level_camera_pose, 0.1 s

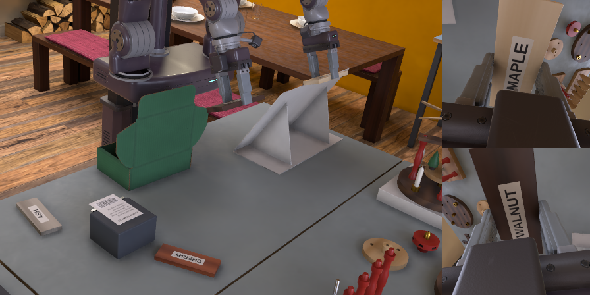R 98 500 1251, 29 91 -29, -64 41 65, 54. L 363 502 1520, 28 92 -28, 65 -40 -64, 54. Base. Camera 845, 5 45 89, 99 -12 0
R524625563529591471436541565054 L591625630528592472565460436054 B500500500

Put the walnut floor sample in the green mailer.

R525625563529591471436541565044 L591626630528592472565460436044 B492495500
